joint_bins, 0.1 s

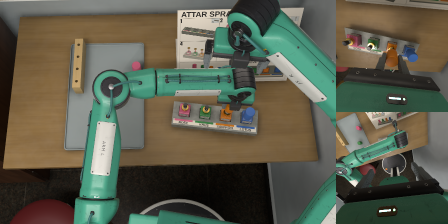R joints 144 15 -98 69 -42 112 -120, 489 -47 562, 0 1 -100, 0 -100 -1, 110. L joints 102 4 -98 85 103 -84 82, 547 -104 139, 0 1 -100, 2 -100 -1, 33. Torso joints 522. Base. Camera 101 60 1344, 32 3 -95, 11 -99 0

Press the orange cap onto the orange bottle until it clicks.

128 128 128 128 128 128 128 255 128 128 128 128 128 128 128 51 128 128 128 128
